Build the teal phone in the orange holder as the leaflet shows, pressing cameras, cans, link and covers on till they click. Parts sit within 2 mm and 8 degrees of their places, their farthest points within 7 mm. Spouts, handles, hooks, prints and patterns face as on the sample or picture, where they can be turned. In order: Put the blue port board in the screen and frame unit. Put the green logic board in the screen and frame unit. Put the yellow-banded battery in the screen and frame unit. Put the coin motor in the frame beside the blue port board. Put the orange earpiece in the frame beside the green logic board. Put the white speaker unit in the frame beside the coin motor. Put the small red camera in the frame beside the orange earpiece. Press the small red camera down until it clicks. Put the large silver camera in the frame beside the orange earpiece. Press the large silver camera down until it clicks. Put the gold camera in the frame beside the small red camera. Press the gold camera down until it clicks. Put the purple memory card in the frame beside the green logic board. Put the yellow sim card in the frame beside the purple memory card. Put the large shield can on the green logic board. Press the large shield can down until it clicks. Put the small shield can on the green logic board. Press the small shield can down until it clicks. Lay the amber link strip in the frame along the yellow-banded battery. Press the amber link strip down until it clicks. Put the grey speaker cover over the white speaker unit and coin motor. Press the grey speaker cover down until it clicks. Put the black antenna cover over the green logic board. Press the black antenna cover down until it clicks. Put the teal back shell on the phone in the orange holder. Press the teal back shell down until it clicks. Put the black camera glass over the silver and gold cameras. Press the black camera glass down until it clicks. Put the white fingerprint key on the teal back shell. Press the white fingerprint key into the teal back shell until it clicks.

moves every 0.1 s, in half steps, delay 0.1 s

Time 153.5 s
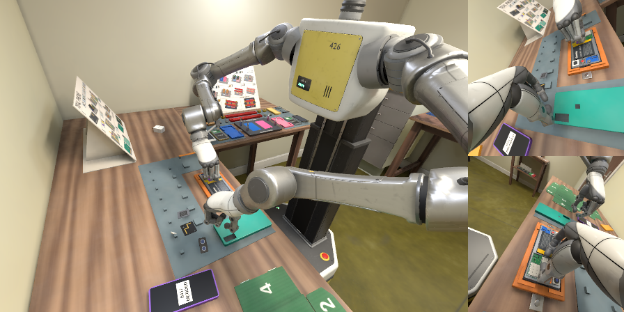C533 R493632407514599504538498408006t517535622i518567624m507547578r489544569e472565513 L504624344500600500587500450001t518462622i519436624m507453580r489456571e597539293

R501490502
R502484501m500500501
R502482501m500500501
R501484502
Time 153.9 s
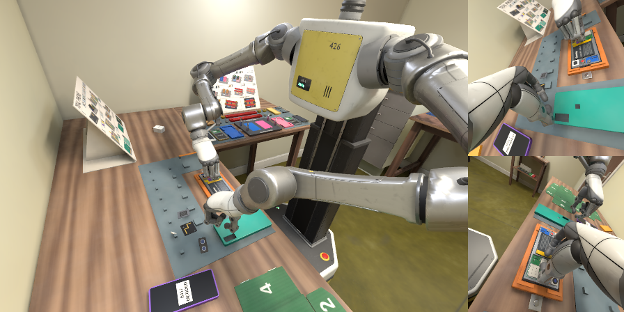C533 R493630407514599504538498408006t517535622i518567624m507547579r489543571e472564513 L504624344500600500587500450001t518462622i519436624m507453580r489456571e597539293

hold
Rr500500501
hold
hold
R502502501t501504500i501496500
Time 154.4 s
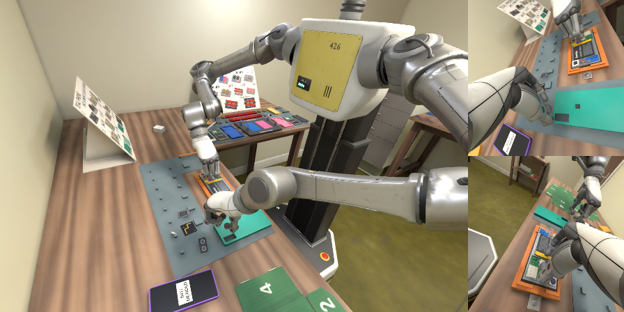C533 R493628407514599504538498408006t517535622i518567624m507547580r489543571e471563513 L504624344500600500587500450001t518462622i519436624m507453580r489456571e597539293

R500504500501500502500t501505500i501494500
R500506500502500501500t501505500
R498506501t501505500i500494500
R501506502t501505500i500494500
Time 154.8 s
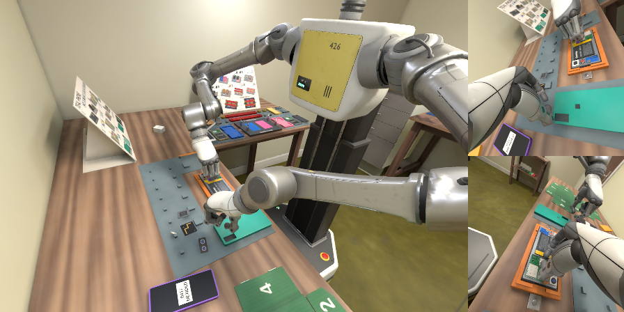C533 R493629407513599504538499408000t518539623i519562624m507547580r489543572e471563513 L504624344500600500587500450001t518462622i519436624m507453580r489456571e597539293

R501506502t501505500i500494499
R501508502t500502499i500497498
R500508500t500505498i501495497m500500499r500500498
R501508502501500502500m500500496r500500497
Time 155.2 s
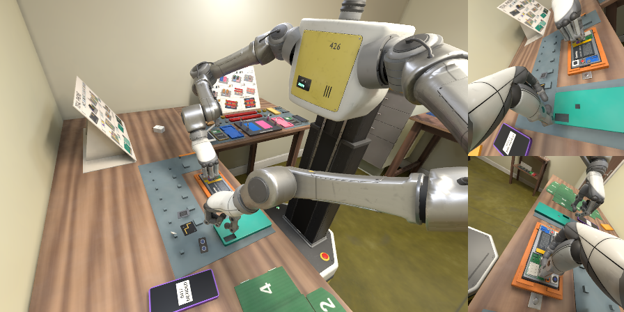C533 R492631407514599505538499408000t518543622i519557624m507547580r489543572e471564513 L504624344500600500587500450001t518462622i519436624m507453580r489456571e597539293

R502508501t500504499i500496499r500500497
R502508501m500500497r500500497
R503512503t501506498i501494498m500500497r500500497
R501514504t501510496i502491495m500500497r500500497
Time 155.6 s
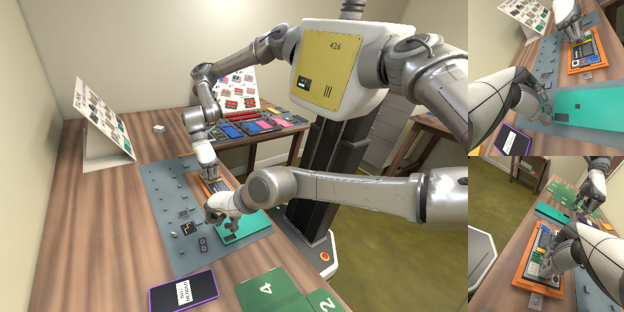C533 R492632406513599505538500408000t519544622i520556623m507547576r489543568e472565512 L504624344500600500587500450001t518462622i519436624m507453580r489456571e597539293

R501516504t501510497i502491496m500500497r500500497
R502516506t501510497m500500497r500501497
Rt501510498m500500497r500501497
Rt501510498m500500497r500501497
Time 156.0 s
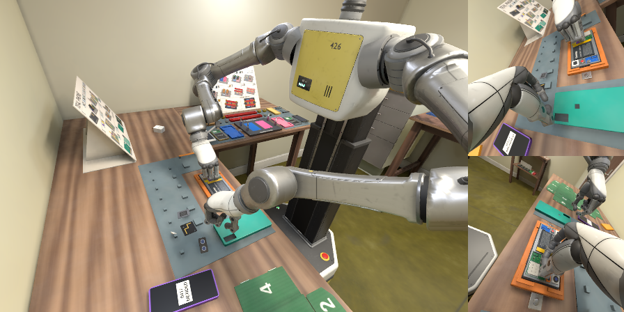C533 R492632406513599505538499408000t519544621i521555622m507547572r489544564e472565512 L504624344500600500587500450001t518462622i519436624m507453580r489456571e597539293

Rt501509498m500501497r500501498
R502512506t501509497
R501496504t501509497r500501499
R501480502t501509497r499501499
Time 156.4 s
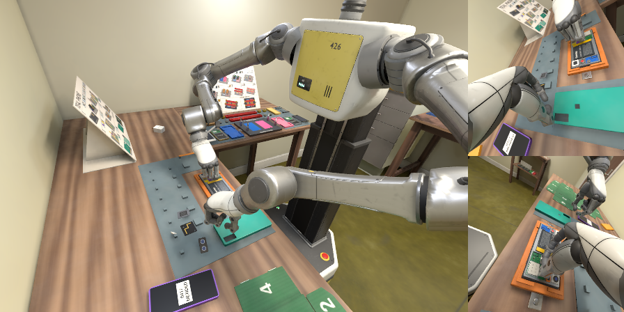C533 R492632407513599505538500408000t519545621i521555622m507548568r489545561e472565512 L504624344500600500587500450001t518462622i519436624m507453580r489456571e597539293

R496472495t501509497
R490474488t501509497r500501499
R487482485t501509496m500500499
R487486485t501509496
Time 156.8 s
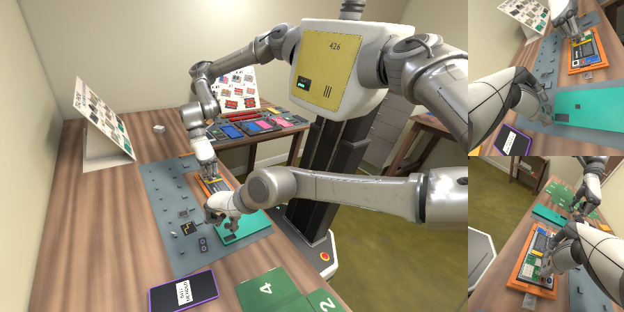C533 R491628405513599505538500408000t519545622i521555624m507548568r489546560e470563511 L504624344500600500587500450001t518462622i519436624m507453580r489456571e597539293

R493490491t501510496
Rt501509497
R501498502t501507497i500493496m500501499r500501499
Rt500501499i499498499m500501500r499500500
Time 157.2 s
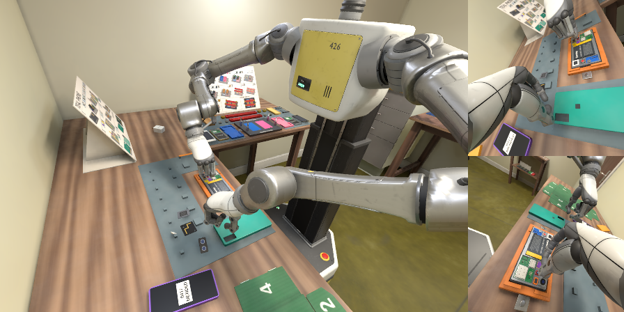C533 R489626403513599505538500408000t519545622i521556624m507548567r489547560e469561509 L504624344500600500587500450001t518462622i519436624m507453580r489456571e597539293

Ri500499499m500500501r500499501
Rt501507500i499510504m500497508r500498503
Rt504523500i497542508m499502538r501493515
Rt509547489i502579496m497544566r498511553
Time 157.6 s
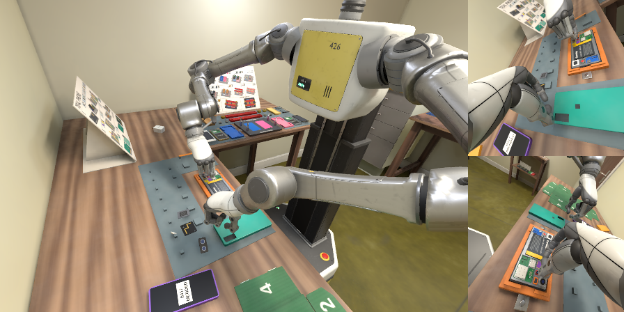C533 R489626403513599505538500408000t519545622i520558624m507548569r489546561e469561509 L504624344500600500587500450001t518462622i519436624m507453580r489456571e597539293

Rt509548482i507583478m497606544r494563566
Rt507533484i509552477m495612507r492613530
Rt504517488i508519486m502574476r494596496
Ri504506494m502514491r498548479
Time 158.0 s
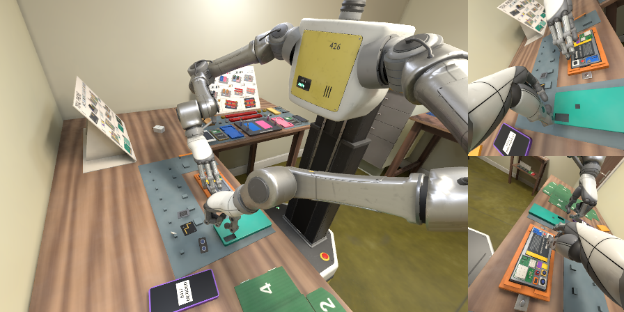C533 R489626403513599505538500408039t528596608i525650611m502652623r482627627e469561509 L504624344500600500587500450001t518462622i519436624m507453580r489456571e597539293

Rt500500499i498492508m502492505r500510491
Rt498487500i491460525m500455520r501480512
Rt496469494i490424530m500409500r504424514
Rt494454484i494415516m502403462r507398477
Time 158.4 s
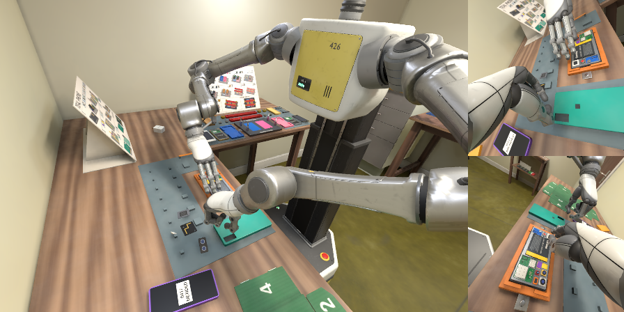C533 R489626403513599505538500408019t528594605i521628628m504631632r482638620e469561509 L504624344500600500587500450001t518462622i519436624m507453580r489456571e597539293

Rt495462485i499442502m503437450r507421449
Rt498480485i502471497r504468449
Ri501493498
Rt500498496i500498499m500499493r500500492
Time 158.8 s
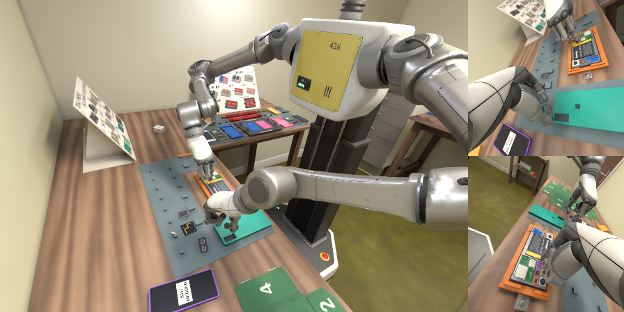C533 R489626403513599505538500408000t523551589i518557636m507547586r489543576e469561509 L504624344500600500587500450001t518462622i519436624m507453580r489456571e597539293

Rt500497498i500495499
R501506502i500494499m500500496
R501514502i500497500
R501514502i500498499
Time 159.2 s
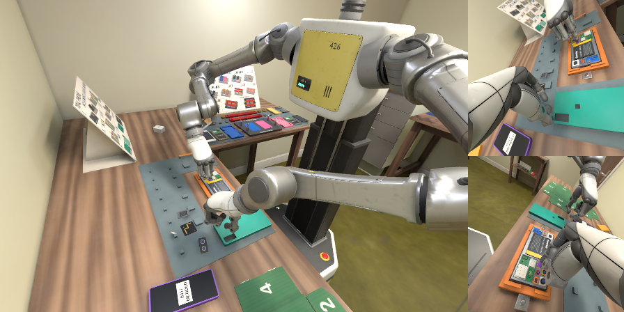C533 R489627403513599505538500408000t523548587i518554635m507547581r489544572e469562509 L504624344500600500587500450001t518462622i519436624m507453580r489456571e597539293

R501510502
hold
R502502501
Ri499503501
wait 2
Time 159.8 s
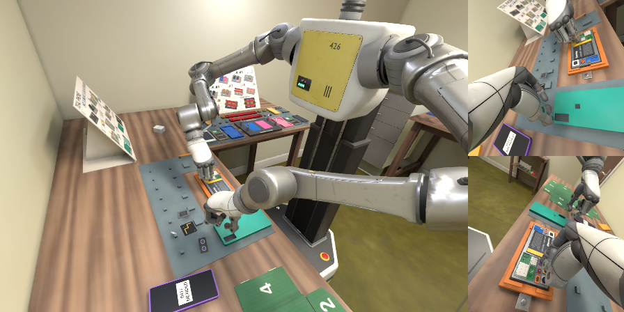C533 R489629403513599505538500408000t523548587i519552634m507547580r489544572e470563509 L504624344500600500587500450001t518462622i519436624m507453580r489456571e597539293

R503502503
R504502505
Ri500502501
hold
Ri500501500
R501498504i500498499
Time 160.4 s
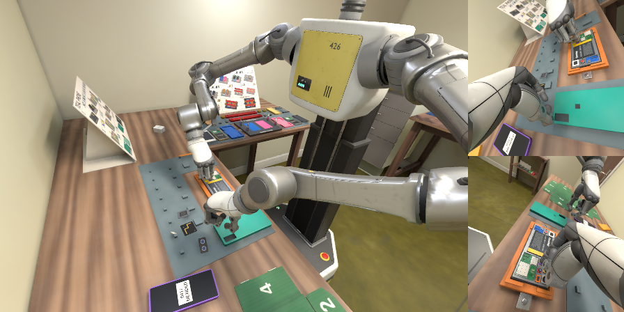C533 R489629404513599505538500408000t523548587i519552635m507547580r489544572e470563510 L504624344500600500587500450001t518462622i519436624m507453580r489456571e597539293

R501494504
R501482502i500499500
R502472501
R502478501
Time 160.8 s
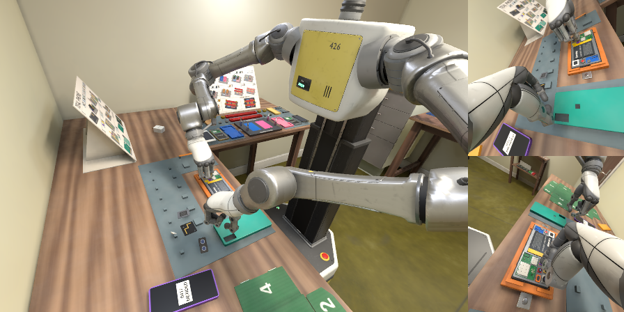C533 R489628404513599505538500408000t523548587i519551634m507547580r489544572e470562510 L504624344500600500587500450001t518462622i519436624m507453580r489456571e597539293

Ri500501500
hold
Ri500501500
Ri500499500
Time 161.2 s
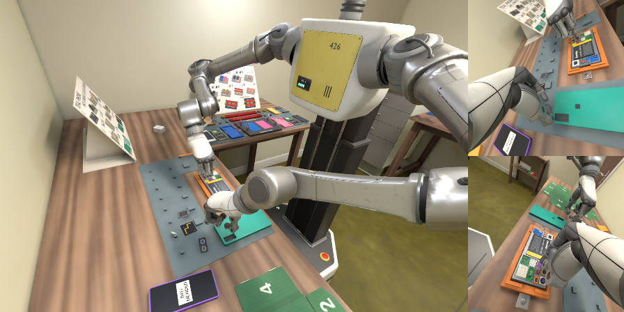C533 R489625404513599505538500408000t523548587i519551634m507547580r489544572e469561510 L504624344500600500587500450001t518462622i519436624m507453580r489456571e597539293

R502508499i500500501
R501518498i500499500
R501520498i499500500
R500514500i500501500
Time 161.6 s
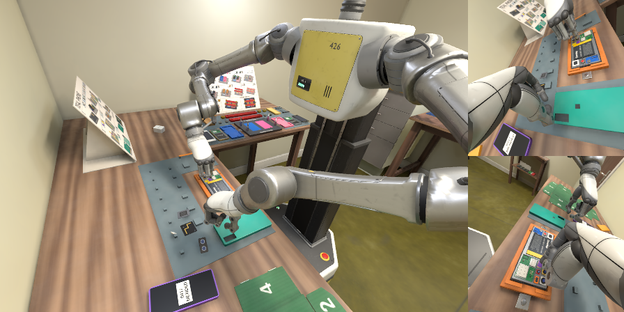C533 R489627404513599505538500408000t522548587i519551634m507547580r489544572e470562510 L504624344500600500587500450001t518462622i519436624m507453580r489456571e597539293

R500508500
R502504501
R502502501i500502501
hold
